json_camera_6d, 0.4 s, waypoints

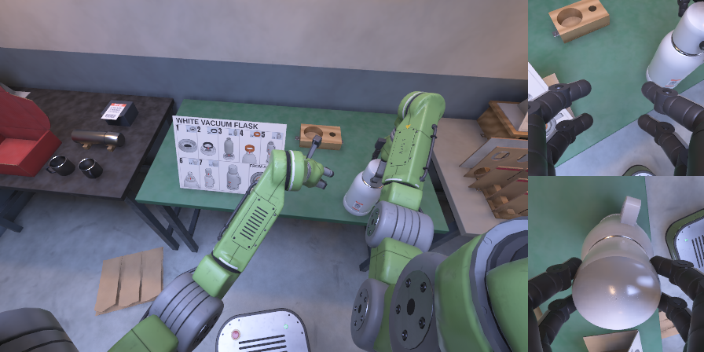R 379 -17 773, 1 57 82, -28 79 -54, 60, tips 19 -37 146, 18 38 146, -18 40 145, -18 -39 146. L 144 -18 692, 41 -3 91, 80 49 -34, 46, tips 18 31 147, 18 -31 147, -18 -31 147, -18 31 147. Base. Camera 847, 0 -57 -82
{"right": {"position": [0.379, -0.017, 0.773], "rotation": [0.960, 0.225, -0.167, -0.280, 0.794, -0.540], "gripper": 0.060, "thumb": [0.019, -0.037, 0.146], "index": [0.018, 0.038, 0.146], "middle": [-0.018, 0.040, 0.145], "ring": [-0.018, -0.039, 0.146]}, "left": {"position": [0.144, -0.018, 0.692], "rotation": [0.438, -0.871, -0.224, 0.800, 0.491, -0.345], "gripper": 0.046, "thumb": [0.018, 0.031, 0.147], "index": [0.018, -0.031, 0.147], "middle": [-0.018, -0.031, 0.147], "ring": [-0.018, 0.031, 0.147]}, "base": [0.000, 0.000, 0.000]}

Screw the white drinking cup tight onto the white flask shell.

{"right": {"position": [0.377, -0.004, 0.789], "rotation": [0.408, 0.746, -0.527, -0.913, 0.335, -0.233], "gripper": 0.044, "thumb": [0.018, -0.007, 0.137], "index": [0.021, -0.006, 0.130], "middle": [-0.016, -0.006, 0.129], "ring": [-0.015, 0.005, 0.131]}, "left": {"position": [0.146, -0.019, 0.694], "rotation": [0.440, -0.871, -0.220, 0.800, 0.491, -0.345], "gripper": 0.045, "thumb": [0.018, 0.031, 0.147], "index": [0.018, -0.031, 0.147], "middle": [-0.018, -0.031, 0.147], "ring": [-0.018, 0.031, 0.147]}, "base": [0.000, 0.000, 0.000]}
